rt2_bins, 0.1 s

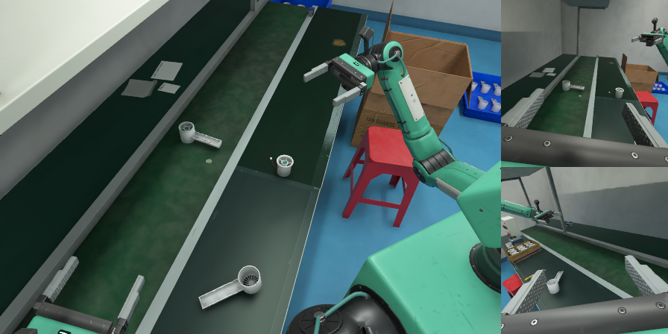R 588 -73 371, -9 98 -17, 100 9 0, 110. L 345 521 318, 79 -61 -7, -62 -78 -12, 110. Camera 19 416 878, 59 -30 -75, -43 -90 2

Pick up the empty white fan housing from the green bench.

0 128 128 128 128 128 128 0 128 128 128 128 128 128 93
